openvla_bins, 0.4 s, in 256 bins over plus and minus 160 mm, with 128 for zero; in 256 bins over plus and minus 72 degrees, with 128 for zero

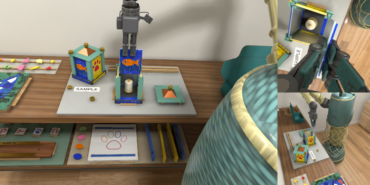R -39 -167 779, -7 77 63, 6 64 -77, 6. Camera 1512, 7 -77 -64

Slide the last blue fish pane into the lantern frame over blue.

125 151 147 128 128 128 0
